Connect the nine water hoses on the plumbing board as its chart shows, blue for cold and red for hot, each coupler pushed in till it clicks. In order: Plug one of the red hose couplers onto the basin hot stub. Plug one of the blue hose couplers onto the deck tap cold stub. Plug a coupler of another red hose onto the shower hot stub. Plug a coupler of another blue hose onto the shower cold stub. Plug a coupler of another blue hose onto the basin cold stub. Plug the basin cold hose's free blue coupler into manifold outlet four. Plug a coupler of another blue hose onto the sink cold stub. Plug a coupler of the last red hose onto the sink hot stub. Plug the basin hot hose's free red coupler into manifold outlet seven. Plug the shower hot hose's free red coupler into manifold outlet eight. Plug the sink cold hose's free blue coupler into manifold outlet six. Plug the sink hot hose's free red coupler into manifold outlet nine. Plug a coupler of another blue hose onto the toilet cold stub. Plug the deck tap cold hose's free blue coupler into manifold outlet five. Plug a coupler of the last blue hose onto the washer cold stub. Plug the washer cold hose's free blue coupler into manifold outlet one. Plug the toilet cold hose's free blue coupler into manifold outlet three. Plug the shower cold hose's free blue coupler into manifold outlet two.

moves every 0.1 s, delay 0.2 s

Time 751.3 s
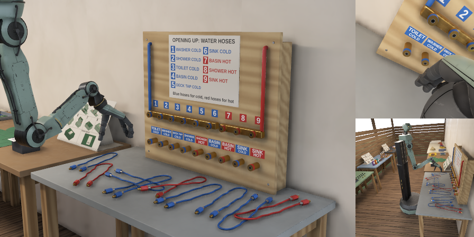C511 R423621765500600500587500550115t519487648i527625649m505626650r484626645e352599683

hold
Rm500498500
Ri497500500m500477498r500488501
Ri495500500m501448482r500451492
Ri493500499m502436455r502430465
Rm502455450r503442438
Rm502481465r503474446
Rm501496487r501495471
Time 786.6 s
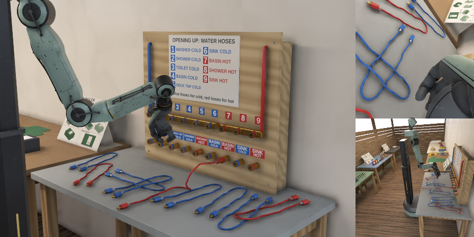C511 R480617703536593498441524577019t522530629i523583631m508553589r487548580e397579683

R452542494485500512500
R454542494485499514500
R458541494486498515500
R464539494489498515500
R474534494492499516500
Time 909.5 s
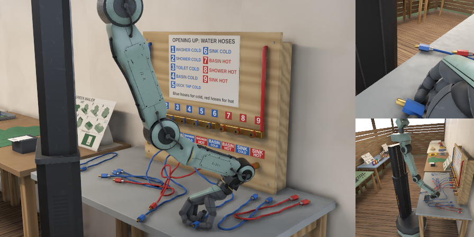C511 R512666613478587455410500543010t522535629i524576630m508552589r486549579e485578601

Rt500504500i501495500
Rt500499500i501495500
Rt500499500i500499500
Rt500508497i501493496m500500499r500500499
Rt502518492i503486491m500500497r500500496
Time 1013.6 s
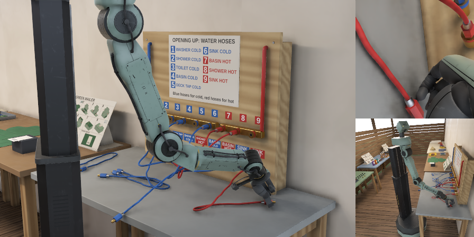C511 R587665665551586501498500600018t522530629i523583630m508552589r486548579e487588603

hold
Rt500503500i500497501
Rt500504500i500496501
Rt500504500i501495500
Rt500503500i501495500
Ri501495500
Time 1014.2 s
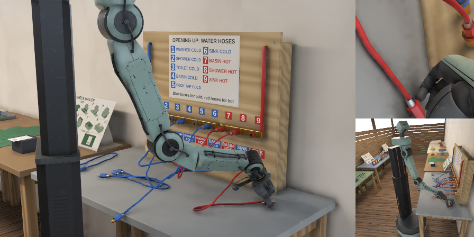C511 R587665665550587501499500600014t522533629i523580631m508552589r486548579e488588603

Rt500502500i500495500
Rt500502500i500495500
Rt500503500i501495500
Rt500499500i500499500
Rt501507496i502492496m500500499r500501499
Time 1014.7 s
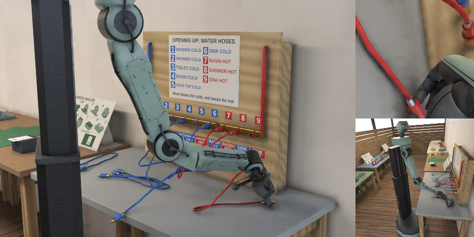C511 R587665665550587501499500600007t522536629i524574631m508552589r486548579e488588603

R500501500t502516492i503485491m500500496r500500496
Rt503523488i504479487
Rt502518492i503482490m500500496r500500496
Rt502514495i502483492m500500496r500500497
Rt503509498i501487494m500500496r500500497
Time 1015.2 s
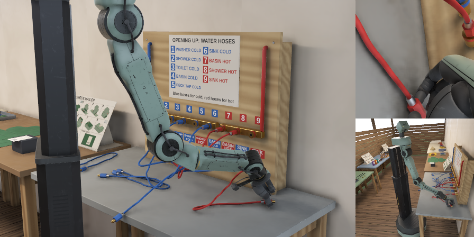C511 R587666665550587501499500600003t522540626i525572630m508552586r486548576e488588603

Rt503508498i502489494m500500496r500501497
Rt503510497i502487493m500500496r500501497
R499494500t503514495i503484491m500500496r500501497
R498480501t503516493i504482489r500501497
R495466503499496499500t503512495i503485491m500501497r500501497
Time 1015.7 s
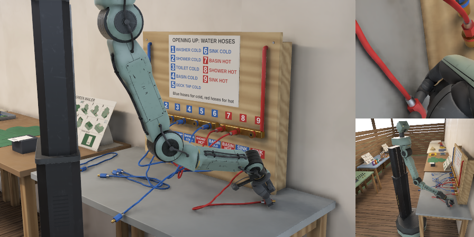C511 R587665665550587501498500600003t522540627i524572631m508552579r486549571e487589603

R489456505496490499500t503508497i502488493
R483451508494485500500t503511496i503486492m500502498r500502498
R479449510492481500500t503514495i503484491
R475450512491479499500t503516494i503482489m500501500r500501500
R472450513491478499500t503518492i504480487
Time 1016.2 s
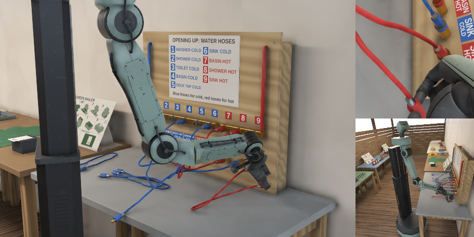C511 R581644668551586504482506598004t522540627i525571631m508554575r486552567e483590602

R471451515492477498500t504520490i505478485
R472452518492478498500
R478455521493480498500t505522490i504476484
R487460526494484498500i505477485
R497471528496489499500
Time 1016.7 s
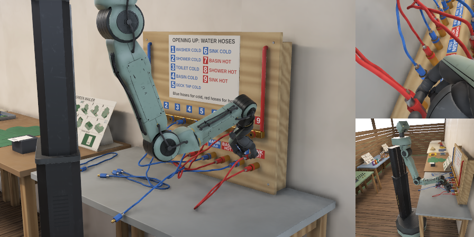C511 R565617676552584512445522581003t522540627i524571630m508555575r486552567e487588608

R507484527498494500500
R510494519499497500500
R506497508
hold
hold
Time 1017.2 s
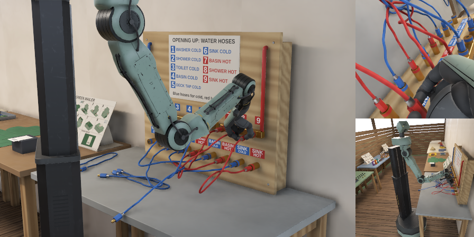C511 R566607689552584515435528570003t522540627i524571630m508555575r486552567e495582617

hold
hold
hold
hold
hold
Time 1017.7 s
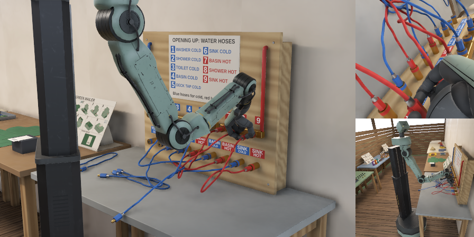C511 R566606689552584516435528570003t522540627i524571630m508555575r486552567e495583617

hold
hold
hold
hold
hold
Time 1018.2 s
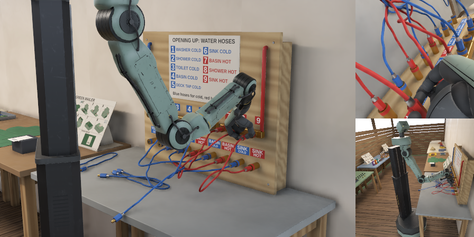C511 R566606689552584516435528570003t522540627i524571630m508555575r486552567e495583617

hold
hold
Rt504521491
R501500501
R504502503500500501500
R506503505501500501500
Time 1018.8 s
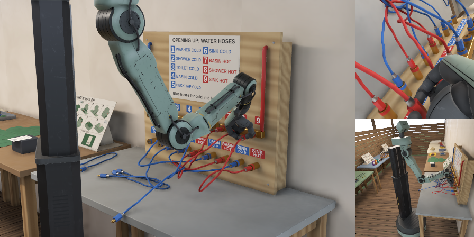C511 R566606689552584516435528570003t522540627i524571630m508555575r486552567e495582617

R505501504
R503500503
R502499502499500501500
R502499502498500502500
R502498502497501504500t505521491i505477484
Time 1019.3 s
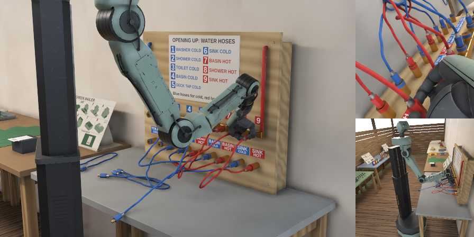C511 R568607691551584516434526571003t522540627i524571630m508555575r486552567e497581618

R503497503495501505500
R504497503494501506500
R504497502495502506500
R503498502497501503500
R502499501
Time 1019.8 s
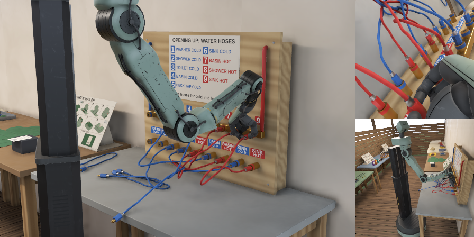C511 R569606692544589509433526569003t523540627i525571630m508555575r486552567e503576623

hold
hold
hold
hold
hold
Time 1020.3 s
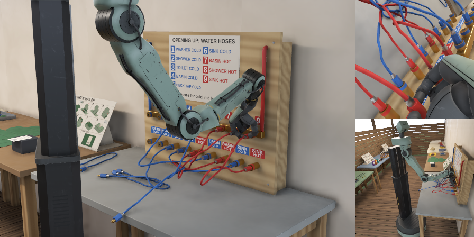C511 R569606692543590507433527569003t523540627i525571630m508555575r486552567e503576624

hold
R505499503500502500500
R507498504
R509497506
R510497506500501500500
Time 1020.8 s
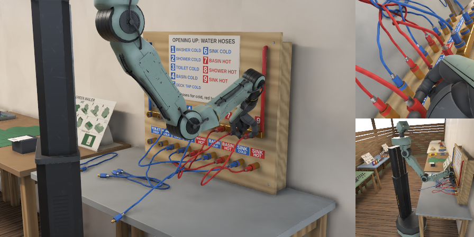C511 R570606692543590506434527570003t522541627i525571630m508555575r486552567e504575624

R512497506
R513497507t502522489i504477486
R513497506
R511497503
hold
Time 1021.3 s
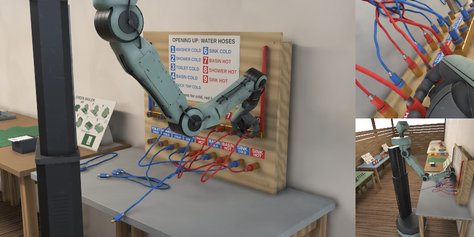C511 R571606694542591505434527570003t524541627i525572631m508555575r486552567e506574626

hold
R506498502t501511495i502487494
R502500501t500499500i500499500
R502500500i500500499
R502500500i500500499
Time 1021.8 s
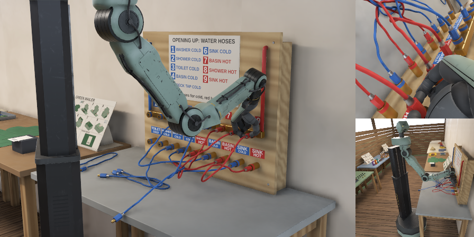C511 R571606693543590506434527570003t523541627i524572631m508555575r486552567e505575625

Rt500499500i500500499
R501500500
R500500500t500495500i500504500m500500501r500500501
R499498499t500490500i499509499m500499506r500498505
R491488496501501500500t499490501i498511499m500497509r500499506
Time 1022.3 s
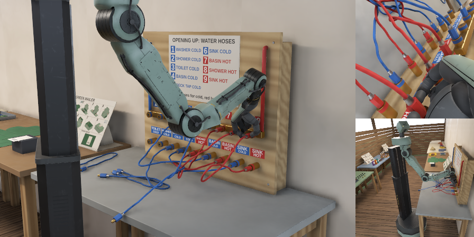C511 R571606694543590506435527571008t523538627i524575631m508555575r486552567e505574625

R482478491503502499500t499495501i498506500m500498509r500499506
R475478483505504498500i499501500m500500507r500499506
R472484476507507497500m500501505r500498505
R471489473508508496500r500498504
R471493467508509495500i500499500m500500502
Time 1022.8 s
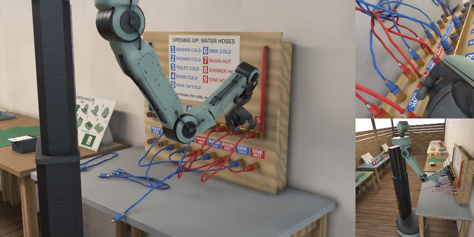C511 R562597687546588510440523577020t522529628i523584630m508553588r486549577e497581619

R472498461508510495500r500500502
R475501462506507496500
R480502468503503498500
R489502480
R497502493499501500500
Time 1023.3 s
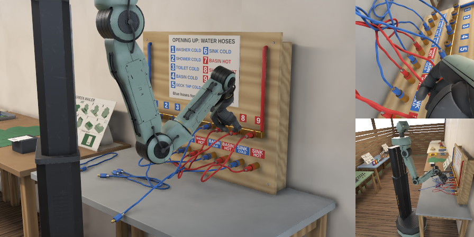C511 R548595668555583514452517586019t522529628i523583630m508553590r486548580e476591602

hold
hold
hold
B500500498
R500500499 B500500492
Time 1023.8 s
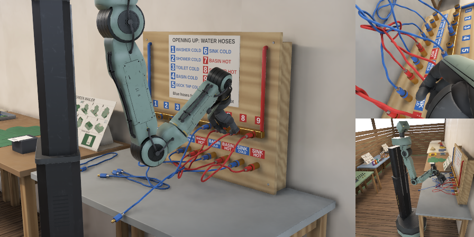C511 R547595667555583513453517587019t522529628i523583630m508553590r486548580e475592601

B500500483
B500500475
R501500499 B500500468
B500500462
B500500456
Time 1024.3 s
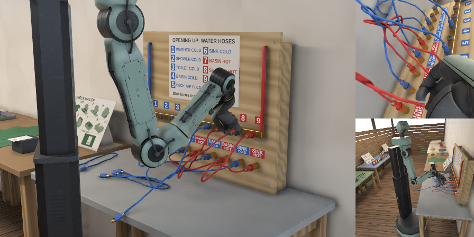C511 R553595658556583509459518590019t522529628i523583630m508553590r486549580e476592598

B500500450
R500500499 B500500445
B500500442
B500500438
B500500435
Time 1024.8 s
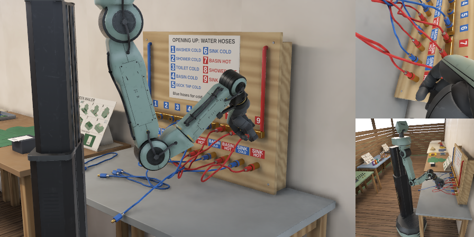C511 R565595634556583498477517596019t522529628i523583630m508553590r486549580e478592590

B500500434
B500500433
B500500433
B500500434
B500500436
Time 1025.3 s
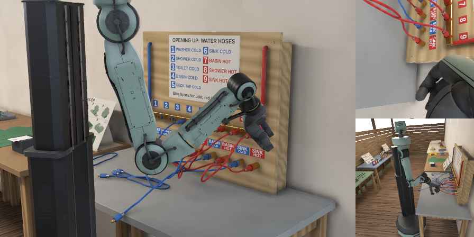C511 R573595600554583484502517598019t522529628i523583630m508553590r486549580e478592580

B500500438
B500500442
B500500446
B500500451
B500500457
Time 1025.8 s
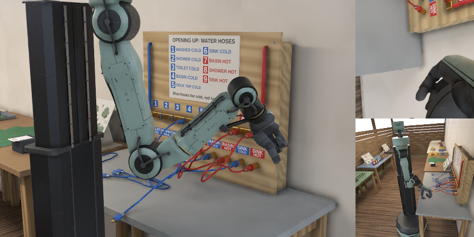C511 R573595569549583472525517595019t522529628i523583630m508553590r486549580e476592570

B500500463
R500500501 B500500470
B500500477
B500500484
R501500501 B500500491
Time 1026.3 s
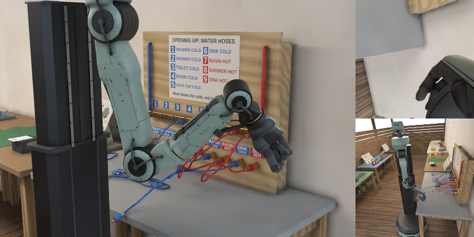C511 R570595551545583466537517591019t522529628i523583630m508553590r486549580e473592565

B498500498
B494500501
R499499501 B487500501
B479500500
B471500500
